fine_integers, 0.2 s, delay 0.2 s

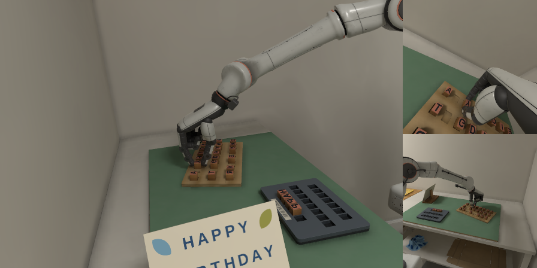R 689 -351 47, 4 -2 -100, 90 -42 4, 5, tips 21 46 177, 22 82 178, 9 61 102, -14 57 91, -30 56 82. Base. Camera 890 456 431, -25 -91 -34, -95 30 -9
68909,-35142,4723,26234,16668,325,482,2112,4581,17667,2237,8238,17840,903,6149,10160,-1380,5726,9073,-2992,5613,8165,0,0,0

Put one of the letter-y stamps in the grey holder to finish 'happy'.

68528,-34072,7941,26923,15555,295,0,2312,6581,17067,2537,6238,17140,907,6201,9523,-1374,5822,8460,-2892,5713,7765,-1,-6,-1
